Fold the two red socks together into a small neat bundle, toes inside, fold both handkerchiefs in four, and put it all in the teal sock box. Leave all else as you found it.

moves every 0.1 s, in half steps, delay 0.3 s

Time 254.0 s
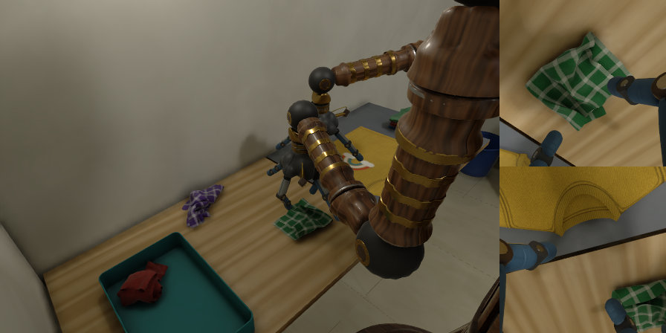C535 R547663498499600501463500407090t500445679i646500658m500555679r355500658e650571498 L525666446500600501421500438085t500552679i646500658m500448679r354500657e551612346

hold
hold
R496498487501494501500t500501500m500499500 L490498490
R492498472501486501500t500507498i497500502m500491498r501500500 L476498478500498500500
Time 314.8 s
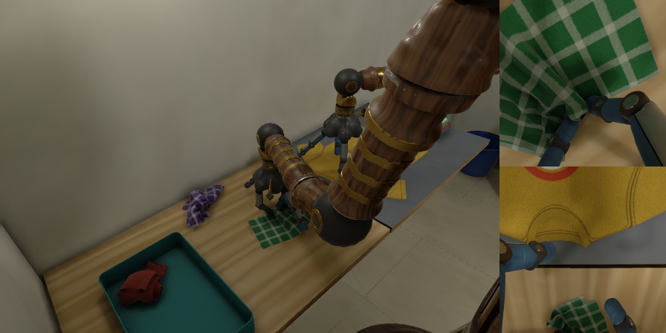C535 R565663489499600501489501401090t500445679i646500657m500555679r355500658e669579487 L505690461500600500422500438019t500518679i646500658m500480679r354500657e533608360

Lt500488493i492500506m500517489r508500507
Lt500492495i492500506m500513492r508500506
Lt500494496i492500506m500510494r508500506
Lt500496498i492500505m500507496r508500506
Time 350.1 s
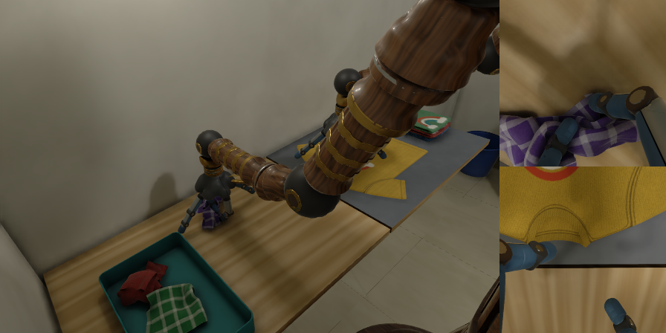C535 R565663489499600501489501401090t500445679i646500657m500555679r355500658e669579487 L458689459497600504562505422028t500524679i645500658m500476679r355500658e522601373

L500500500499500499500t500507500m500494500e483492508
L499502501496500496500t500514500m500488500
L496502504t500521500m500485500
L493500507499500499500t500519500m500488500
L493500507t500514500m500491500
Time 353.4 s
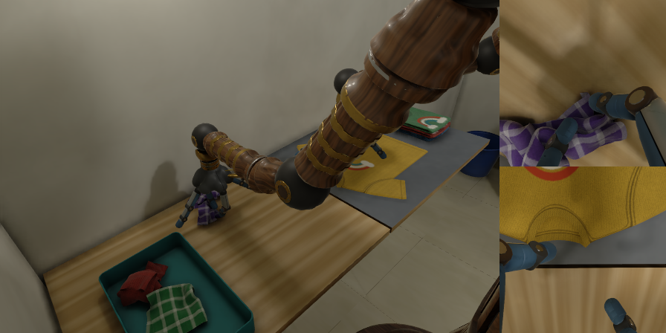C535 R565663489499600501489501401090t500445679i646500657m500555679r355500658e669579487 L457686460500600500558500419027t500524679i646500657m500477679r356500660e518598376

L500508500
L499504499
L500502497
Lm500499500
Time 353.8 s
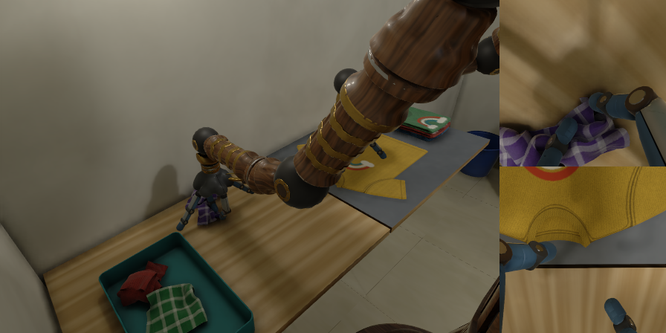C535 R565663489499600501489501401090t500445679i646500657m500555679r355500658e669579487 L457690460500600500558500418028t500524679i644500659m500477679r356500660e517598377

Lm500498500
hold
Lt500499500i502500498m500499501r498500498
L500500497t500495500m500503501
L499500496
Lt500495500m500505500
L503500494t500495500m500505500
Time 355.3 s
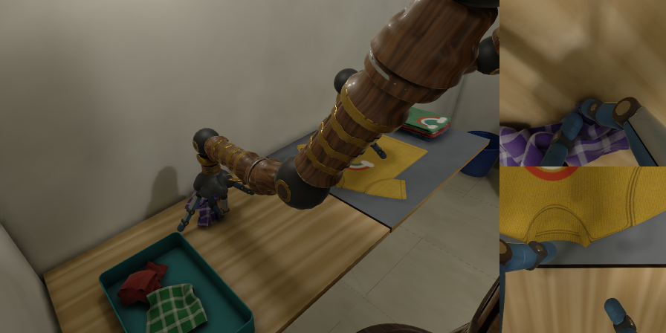C535 R565663489499600501489501401090t500445679i646500657m500555679r355500658e669579487 L457690460500600500558500418004t500511679i643500661m500487679r357500661e518598376

Lt500488494i502500498m500514492r498500498
Lt500477484i499500501m500533478r501500501
Lt500468474i495500504m500547463r505500504
L500502497t500466473i493500506m500548460r507500506
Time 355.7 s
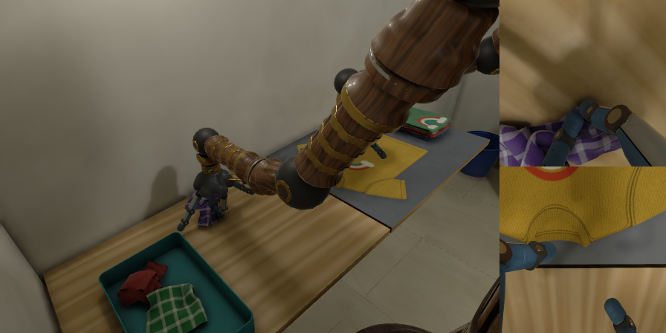C535 R565663489499600501489501401090t500445679i646500657m500555679r355500658e669579487 L457689459500600500558500418000t500507681i643500661m500487681r357500661e518598376

Li492500506r508500506
Li492500506r508500506
L500500497i493500505r507500505
L500498497
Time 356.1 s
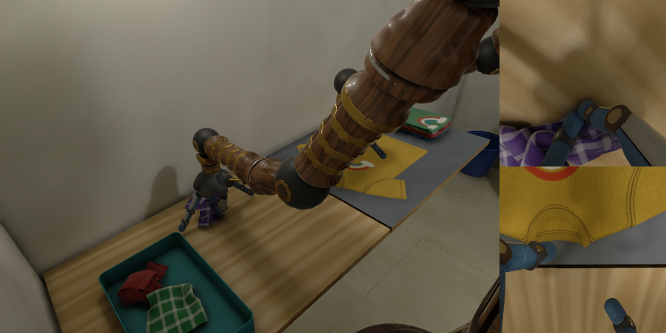C535 R565663490499600501489501401090t500445679i646500657m500555679r355500658e669579487 L457689459500600500558500418000t500507680i638500665m501489680r362500665e518598376

L500494497i498500501r502500501
L503490497
L503480497i499500500r501500500
L506468494i497500502r504500502
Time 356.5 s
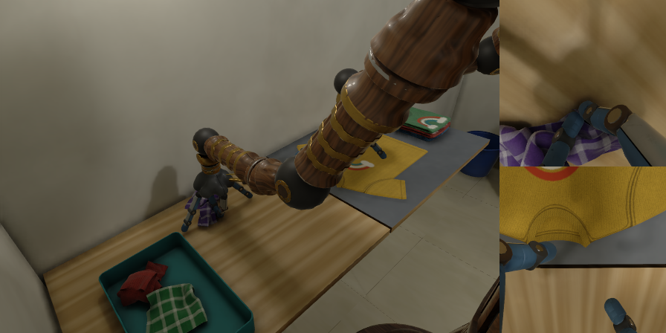C535 R565663489499600501489501401090t500445679i646500657m500555679r355500658e669580487 L457689459500600500558500418000t500507680i630500671m501489680r370500671e518598376

L510456490i495500503r505500503
L514452486i495500503r506500503
L514456486i498500501
L512468489i498500501r503500502
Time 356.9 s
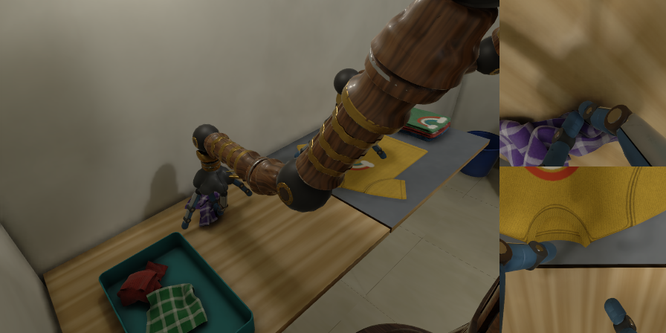C535 R565663489499600501489501401090t500445679i646500657m500555679r355500658e669579487 L458685459500600500558500418000t500507680i627500672m501489680r373500672e519599375

L506482492r504500502
L503490494r503500501
Li498500501r501500500
Lr501500500
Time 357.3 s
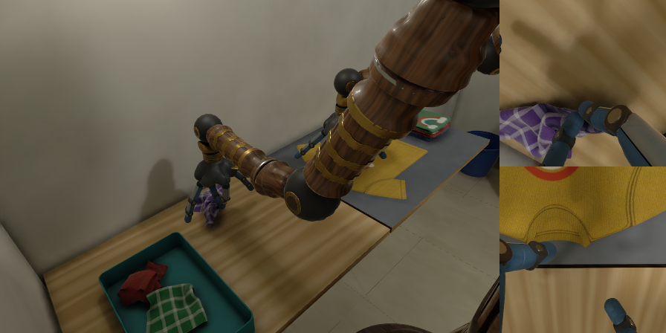C535 R565663489499600501489501401090t500445679i646500657m500555679r355500658e669579487 L461677457500600500558500418000t500507680i623500674m501489680r379500675e522601371

Lr503500501
Li499500500
hold
Li498500500
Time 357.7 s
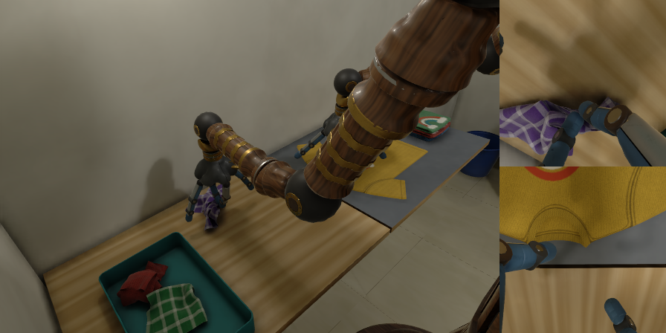C535 R565663489499600501489501401090t500445679i646500657m500555679r355500658e669579487 L461675456500600500558500418000t500507680i622500675m501489680r382500676e522602371

L503488497501502501500i497500501
L507474493503504503500i496500502
L514448486507510504500
L522422479511516509500
L529406475514518512500
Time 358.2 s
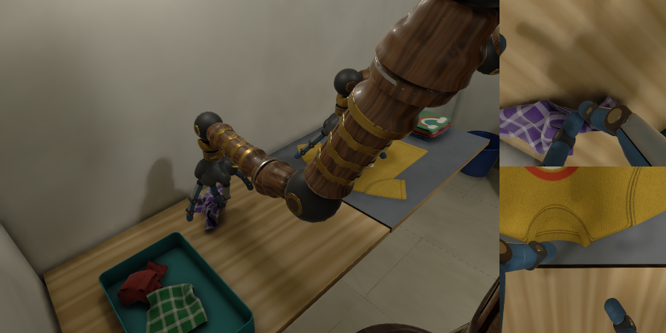C535 R565663489499600501489501401090t500445679i646500657m500555679r355500658e669579487 L461675456500600500557500418000t500507680i618500676m501489680r384500677e522602371

L533402471512520513500
L539404465514522514500
L545408460517524517500
L549410453517526520500
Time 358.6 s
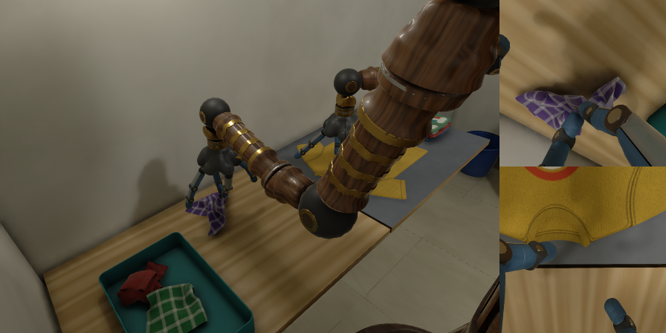C535 R565663489499600501489501401090t500445679i646500657m500555679r355500658e669579487 L465659453494599508548510413000t500507680i616500677m501489680r384500677e529606362

L552412450516528523500
L553416449515528522500
L553420449514528520500
L555428447510528516500
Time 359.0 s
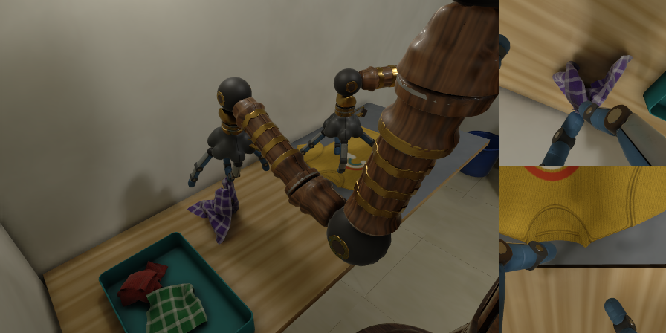C535 R565663489499600501489501401090t500445679i646500657m500555679r355500658e669579487 L474639445483596522530526408000t500507680i616500677m500489680r384500677e541611350

L556438446504526513500
L556446449500526511500
L553452452498524510500
L540464461497518508500
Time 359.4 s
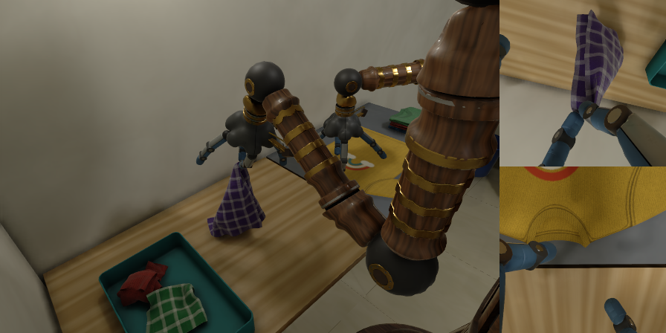C535 R565663489499600501489501401090t500445679i646500657m500555679r355500658e669579487 L486621435475590537505539408000t500507680i616500677m500489680r384500677e554613337

L526478472497512506500
L513490485499506501500
L503496494500502500500
hold
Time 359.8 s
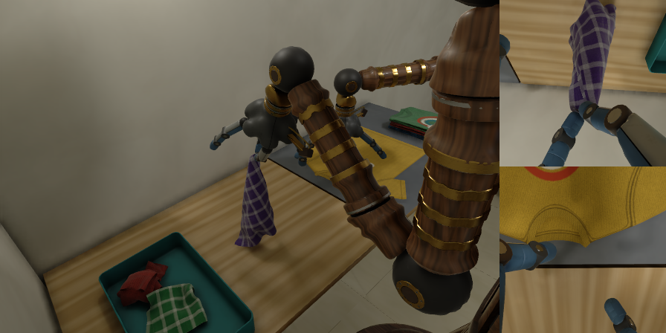C535 R565663489499600501489501401090t500445679i646500657m500555679r355500658e669579487 L497611426475588540486538409000t500507680i616500677m500489680r384500677e561612329

L500500497
hold
hold
hold
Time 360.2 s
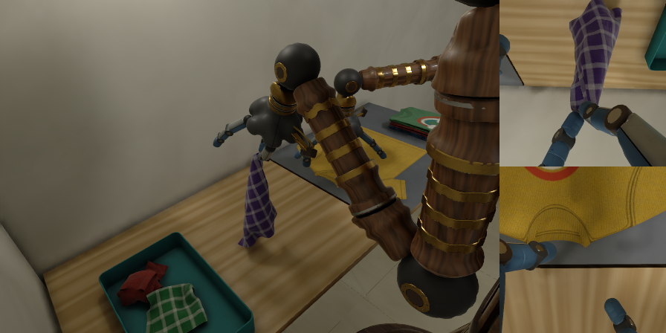C535 R565663490499600501489501401090t500445679i646500657m500555679r355500658e669579487 L498609424475588541484538409000t500507680i616500677m500489680r384500677e562612328

hold
hold
hold
hold
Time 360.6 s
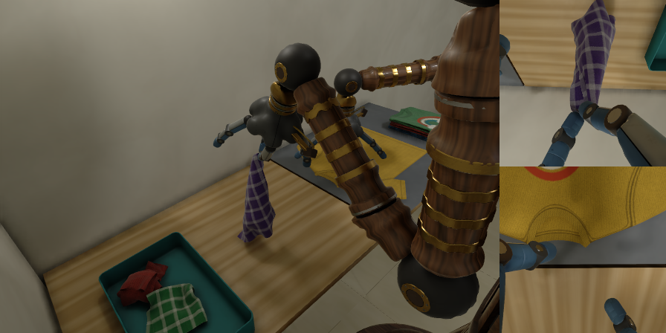C535 R565663489499600501489501401090t500445679i646500657m500555679r355500658e669579487 L499609424475588541484538409000t500507680i616500677m500489680r384500677e562612328

hold
L502498496
hold
hold
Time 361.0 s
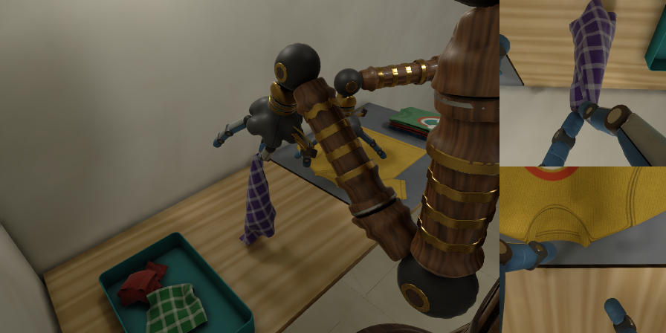C535 R565663489499600501489501401090t500445679i646500657m500555679r355500658e669579487 L498609424475588541484537409000t500507680i616500677m500489680r384500677e562612328

L500500497
hold
hold
hold
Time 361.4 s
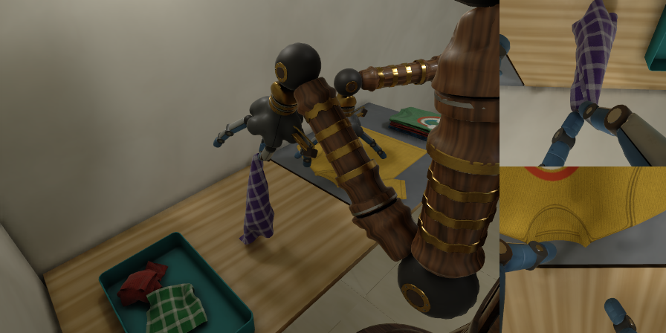C535 R565663489499600501489501401090t500445679i646500657m500555679r355500658e669579487 L499609424475588541484538409000t500507680i616500677m500489680r384500677e562612328

hold
hold
hold
hold
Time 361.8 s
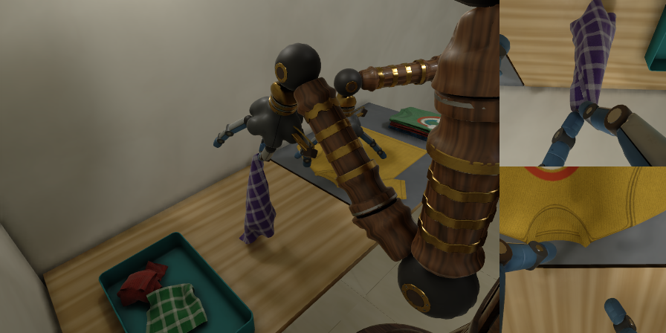C535 R565663489499600501489501401090t500445679i646500657m500555679r355500658e669579487 L499609424475588541484537409000t500507680i616500677m500489680r384500677e562612328

hold
hold
hold
hold
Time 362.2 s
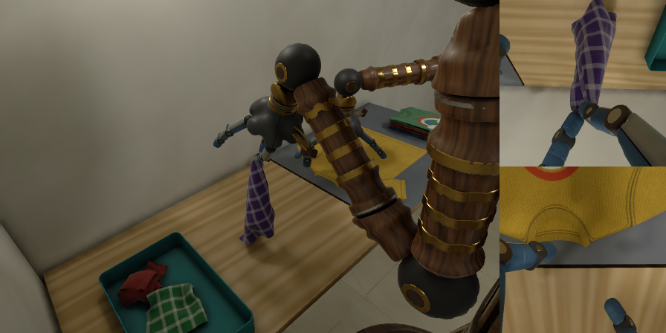C535 R565663489499600501489501401090t500445679i646500657m500555679r355500658e669579487 L499609424475588541484537409000t500507680i616500677m500489680r384500677e562612328

hold
hold
hold
hold
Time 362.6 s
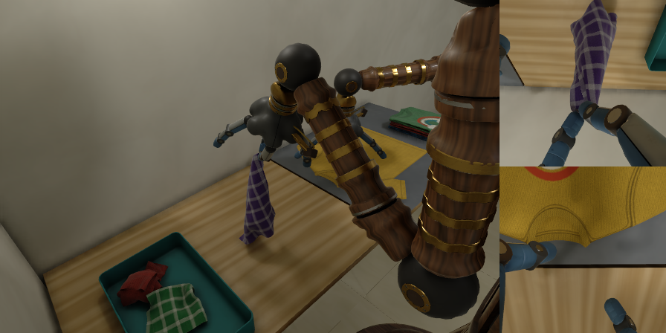C535 R565663489499600501489501401090t500445679i646500657m500555679r355500658e669579487 L499609424475588541484537409000t500507680i616500677m500489680r384500677e562612328

hold
L510498507501502499500
L525496520503502497500
L546496542504502493500
L562494559504502490500
L569496569504504490500
L573502571506504489500
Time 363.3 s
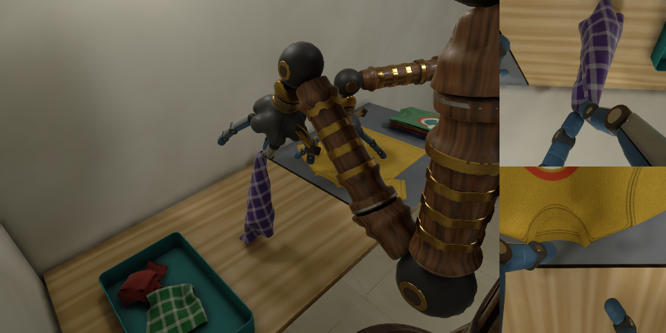C535 R565663489499600501489501401090t500445679i646500657m500555679r355500658e669579487 L502609427477588542483539409000t500507680i616500677m500489680r384500677e562612328

L572508569506504489500
L565512565504504490500
L555518561502504490500
L544526552502502490500
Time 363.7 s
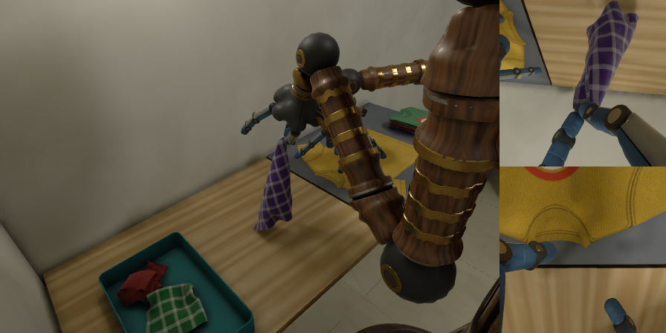C535 R565663490499600501489501401090t500445679i646500657m500555679r355500658e669579487 L518609443484588545485543411000t500507680i616500677m500489680r384500677e558613334

L515538533499502496500
L486550511496502498500
R497498494 L462560489490500498500
R496498493 L448566475486498500500
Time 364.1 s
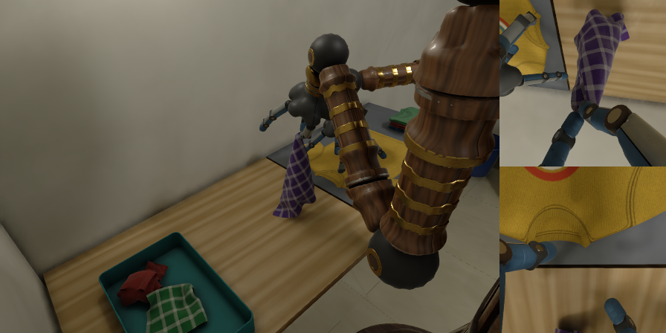C535 R565663490499600501489501401090t500445679i646500657m500555679r355500658e669579487 L529615456490589545486544411000t500507680i616500677m500489680r384500677e554613341

R492498491 L441568465482498501500
R489498488 L440568458480500500500
R486500486 L442570454479500498500
R479500481 L440570452477500497500
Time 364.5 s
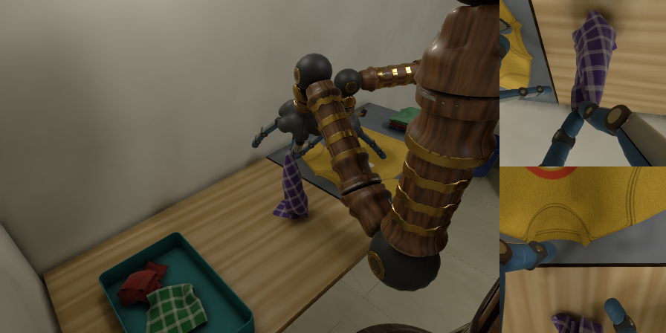C535 R564663489499600501489501401090t500445679i646500657m500555679r355500658e669580487 L520628454490592537487536408000t500507680i616500677m500489680r384500677e554613340

R468500472 L440568452477498497500
R457500464 L439568453479498495500
R449502458499502499500 L439568453480500494500
R446502452 L437568452482500493500
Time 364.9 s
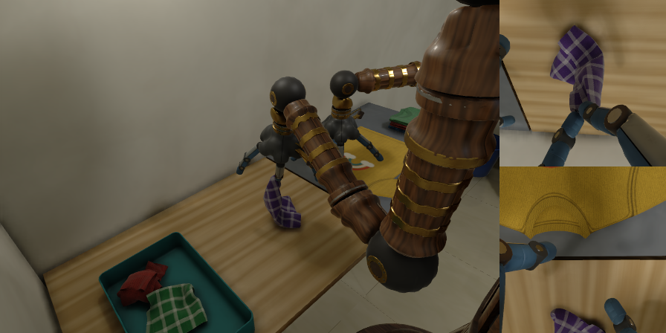C535 R560663486499600501489501401090t500445679i646500657m500555679r355500658e666581486 L508644444492597522487521403000t500507680i616500677m500489680r384500677e553613339

R443502452500500500500 L440566452483500494500
R444502454 L440562452485500495500
R446502452 L446556455489500497500
R444504454 L447548456
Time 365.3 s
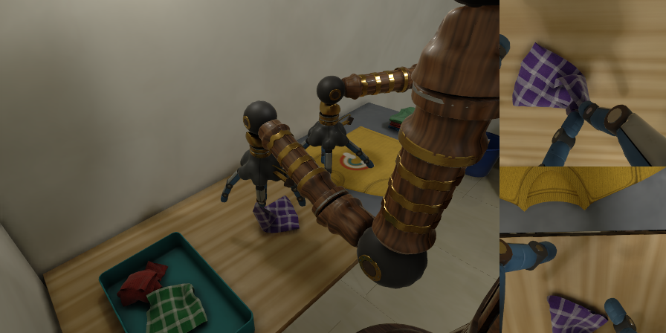C535 R549664477500600500488500401090t500445679i646500657m500555679r355500658e654584485 L494660433498600507488507401000t500507680i616500677m501489680r384500677e550612341

R446504455 L451542458
R451502458 L456536462
R464500468 L469526471499500501500
R479500481 L481514483
